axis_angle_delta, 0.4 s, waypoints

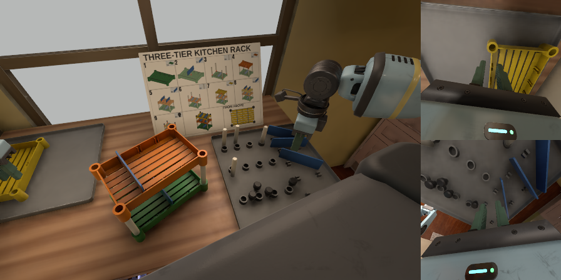R 365 -434 122, -3 -1 -100, 61 -79 -1, 20. L 630 362 79, 1 0 -100, 30 95 0, 24. Base. Camera 106 -34 545, 64 -29 -71, -41 -91 0

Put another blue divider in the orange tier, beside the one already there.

right position: -0.5 -5.1 -4.2; rotation: 0.16 -0.46 0.87 2.6
left position: 0.0 0.0 -0.3; rotation: 0.00 0.00 1.00 8.6
base: 0.0 0.0 0.0
